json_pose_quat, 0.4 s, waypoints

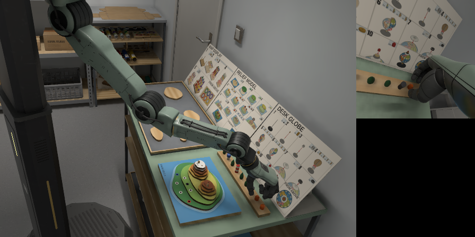R 504 -630 56, 0 0 -100, 76 -65 0, 29, tips 20 32 149, 31 80 150, 8 81 150, -13 49 80. Base. Camera -315 -1066 904, 55 64 -54, 79 -61 8
{"arm": {"position": [0.504, -0.630, 0.056], "rotation": [0.002, -0.909, -0.417, 0.001], "gripper": 0.029, "thumb": [0.020, 0.032, 0.149], "index": [0.031, 0.080, 0.150], "middle": [0.008, 0.081, 0.150], "ring": [-0.013, 0.049, 0.080]}, "base": [0.000, 0.000, 0.000]}

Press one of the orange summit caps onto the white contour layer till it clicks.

{"arm": {"position": [0.505, -0.630, 0.038], "rotation": [0.001, -0.909, -0.417, 0.001], "gripper": 0.021, "thumb": [0.019, 0.038, 0.148], "index": [0.030, 0.075, 0.149], "middle": [0.008, 0.078, 0.148], "ring": [-0.013, 0.049, 0.079]}}
